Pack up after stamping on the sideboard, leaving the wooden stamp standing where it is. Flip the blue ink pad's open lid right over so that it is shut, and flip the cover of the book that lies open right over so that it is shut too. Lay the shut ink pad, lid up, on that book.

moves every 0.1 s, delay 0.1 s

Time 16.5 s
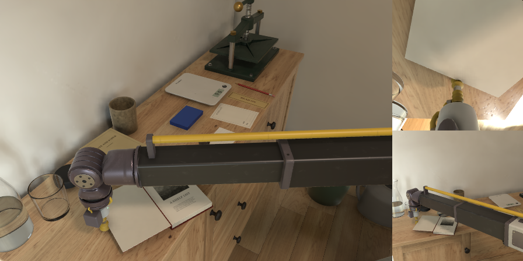C538 R447662369500600500597500477040e472612370

R508466506
R513461509
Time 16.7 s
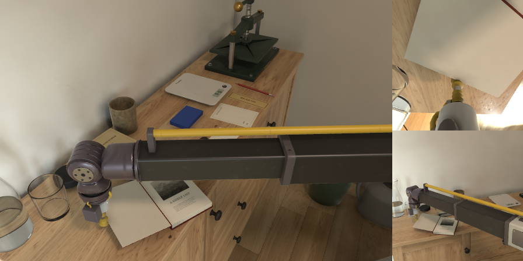C538 R447657369500600500597500477040e473608370

R519460513
R523464516
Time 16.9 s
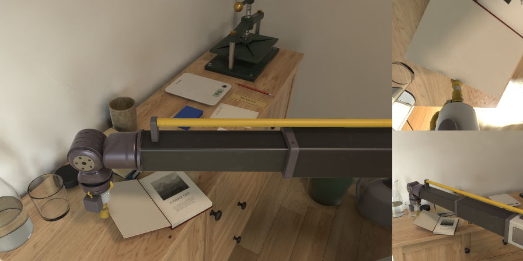C538 R450650371500600500597500477040e475602371

R528471520
R532477523
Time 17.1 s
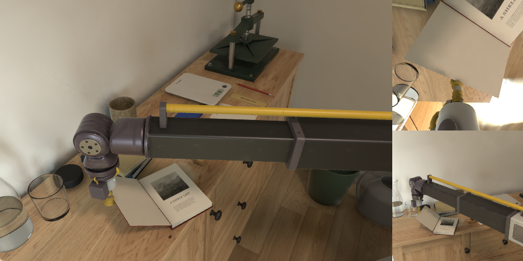C538 R454643374500600500597500477040e479595374

R535483525
R537487526
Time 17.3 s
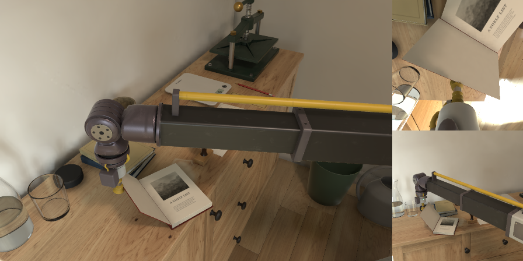C538 R459638378500600500597500477040e485591377

R538493526
R537498526
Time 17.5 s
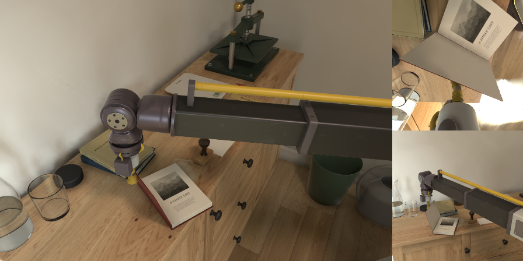C538 R466636383500600500597500477040e491589382

R532504524
R526506518
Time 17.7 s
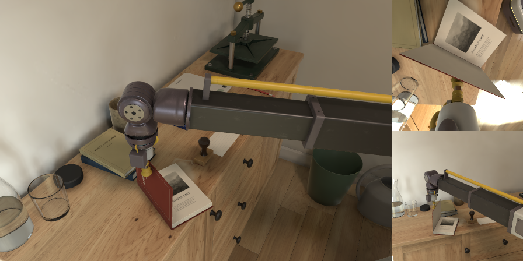C538 R473635388500600500597500477040e498589386

R515505511
hold
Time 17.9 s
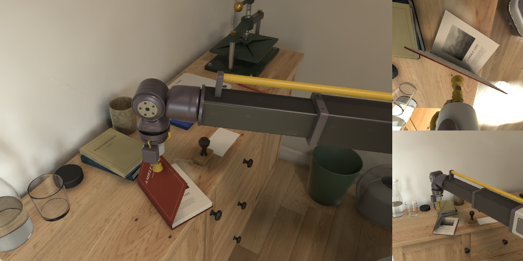C538 R479636391500600500597500477040e504590389

hold
R500500499
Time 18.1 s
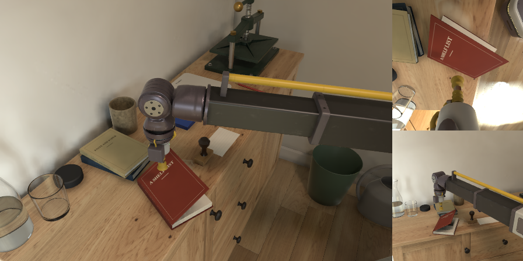C538 R480636393500600500597500477040e505590390

hold
hold
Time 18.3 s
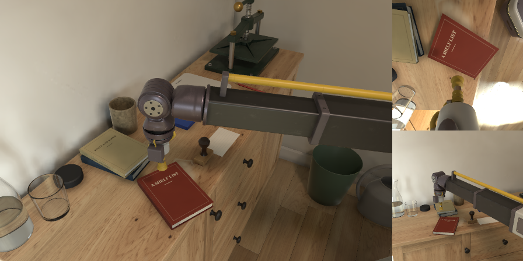C538 R480637393500600500597500477040e505590390

R502500514
R504501530
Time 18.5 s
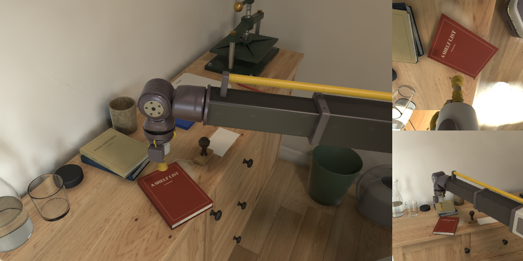C538 R480637393500600500597500477040e505590390

R506503547
R506504554
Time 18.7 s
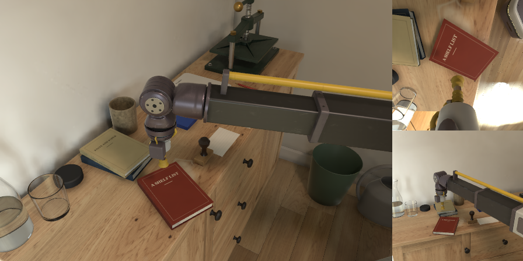C538 R481637397500600500597500477040e506590394

R507506558
R507507561
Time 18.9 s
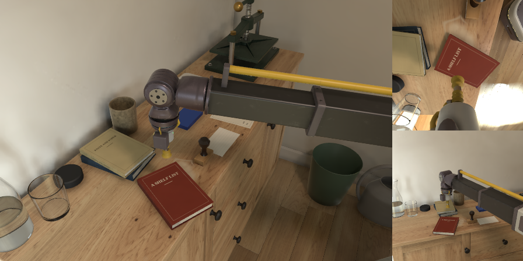C538 R482637407500600500597500477040e507591403

R508508561
R508508561
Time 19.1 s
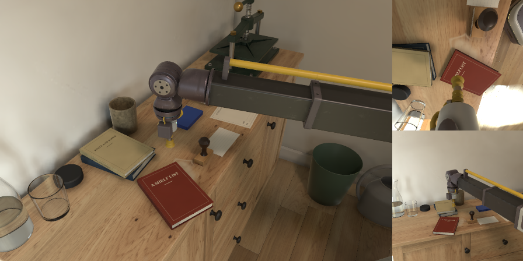C538 R484639418500600500597500477040e508592413

R508509560
R507509560
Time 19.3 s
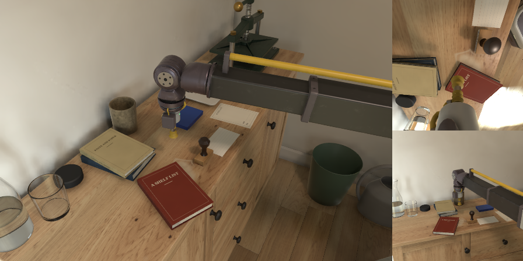C538 R485640430500600500597500477040e509593423

R507509559
R508509559
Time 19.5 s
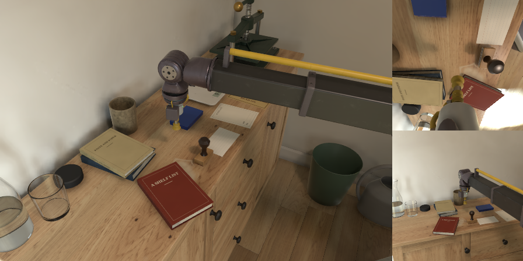C538 R487642441500600500597500477040e510595433

R508510558
R507512556
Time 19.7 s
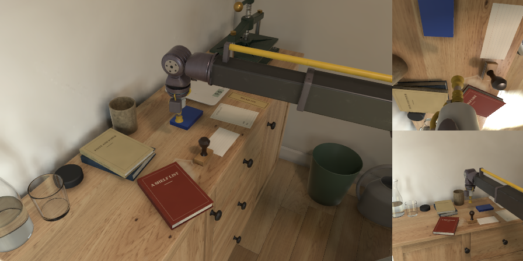C538 R488644452500600500597500477040e511596443

R506514552
R506515548
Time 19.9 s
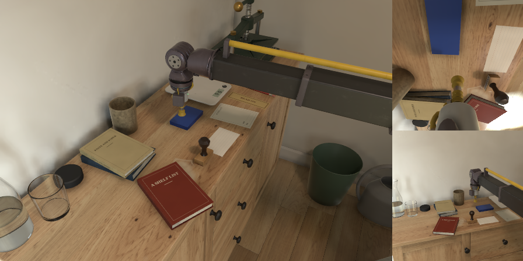C538 R490646463500600500597500477040e512598453

R505515540
R504512531
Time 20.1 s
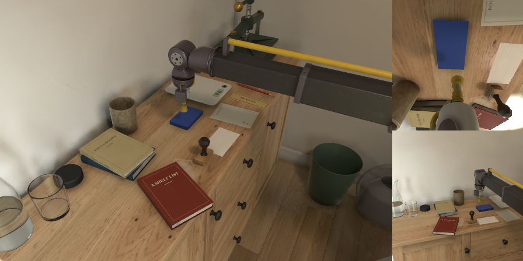C538 R491649472500600500597500477040e513601461

R502508519
R501504510
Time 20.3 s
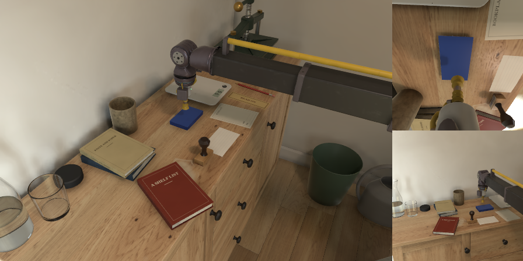C538 R492651479500600500597500477040e514603467

hold
R501501501
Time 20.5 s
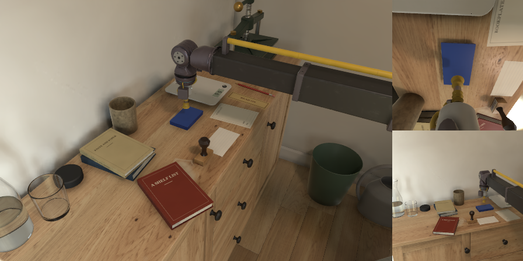C538 R492652481500600500597500477040e514604469

hold
R500500500
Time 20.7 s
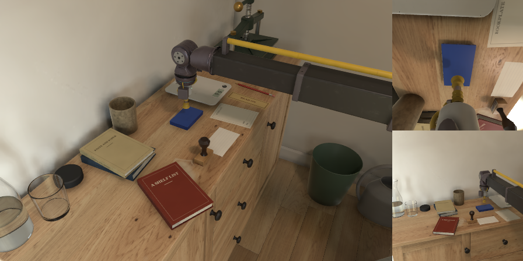C538 R492652481500600500597500477040e514604469

hold
hold
hold
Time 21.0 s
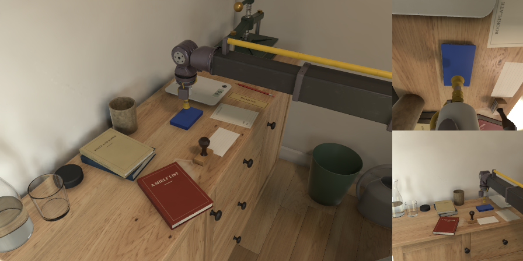C538 R492652481500600500597500477040e514604469

R500508501500500500460
R500516502
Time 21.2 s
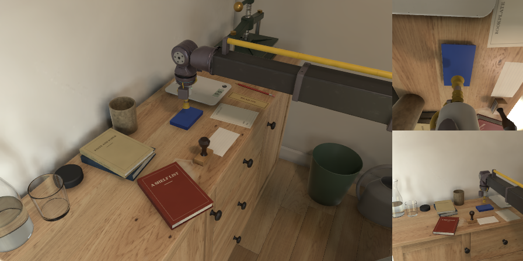C538 R492652481500600500597500477040e514604469

R500523502
R500522501
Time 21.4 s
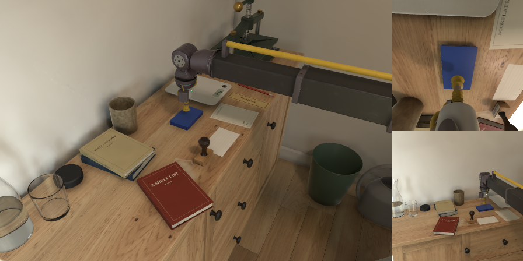C538 R492656482500600500597500477000e514606470

R500519500
R500515500
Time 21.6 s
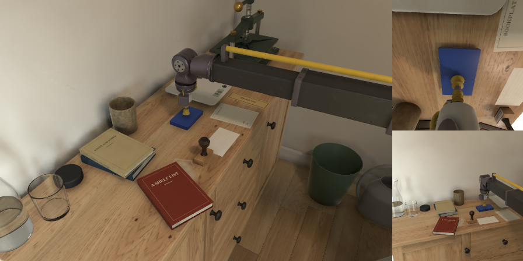C538 R492660482500600500597500477000e514610470

R500509500
R500504500
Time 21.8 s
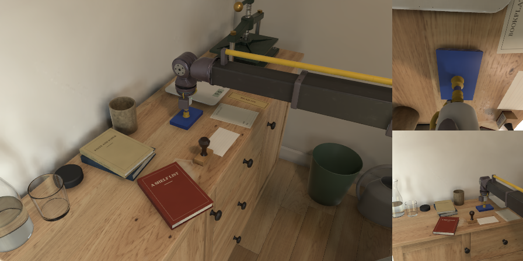C538 R492662482500600500597500477000e514613470

R500497500
R500489500
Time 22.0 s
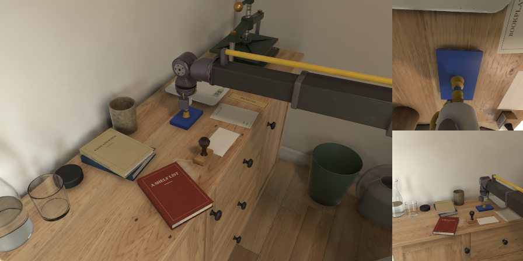C538 R492662482500600500597500477000e514613470

R500478499
R501470496
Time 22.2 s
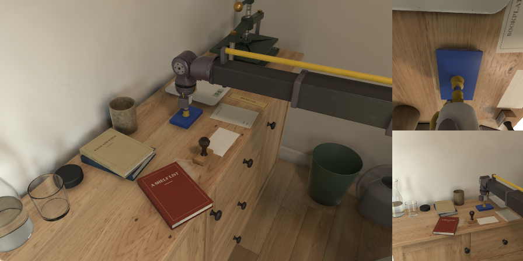C538 R492660482500600500597500477000e514612470

R500469492
R499472488
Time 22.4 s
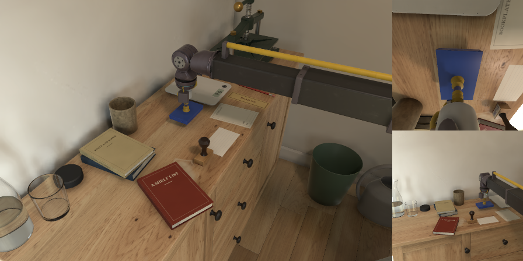C538 R492654481500600500597500477000e514607470

R499483490
hold
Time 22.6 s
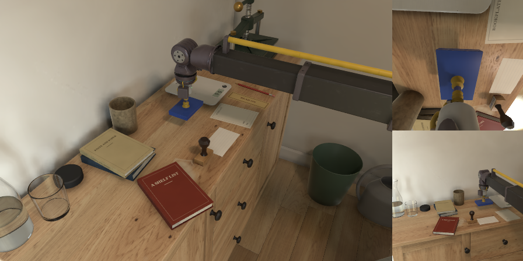C538 R492649479500600500597500477000e514602468

hold
R500499500
hold
